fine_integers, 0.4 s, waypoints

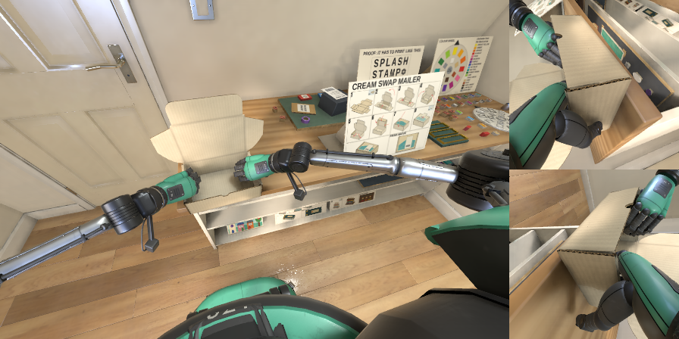R 491 -116 823, 64 -2 -77, -7 99 -8, 75, tips 15 1 124, 21 92 125, 4 92 125, -12 93 122, -27 93 108. L 482 111 836, 77 10 -63, -10 99 3, 4, tips 15 -40 122, 21 -59 123, 4 -59 124, -12 -60 122, -28 -61 109. Base. Head -14 45. Camera 123 -19 1307, 61 -17 -78, -24 -97 3
49114,-11613,82328,-1170,24424,-635,7547,1494,140,12392,2097,9186,12535,370,9189,12537,-1248,9283,12174,-2729,9285,10787,48159,11055,83611,-927,22496,879,437,1485,-3963,12191,2069,-5906,12333,409,-5894,12407,-1222,-5989,12231,-2771,-6091,10891,0,0,0,-2470,7844

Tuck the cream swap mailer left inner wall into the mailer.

48802,-11931,81225,-1397,24566,-1008,7540,1500,151,12395,2897,9181,12536,377,9195,12472,-1241,9248,12168,-2752,9448,10773,48244,11052,83118,-592,22513,1649,600,1466,-3788,12218,2130,-6025,12359,483,-6014,12426,-1233,-6189,12228,-2773,-6337,10890,-3,-9,-4,-2480,7841
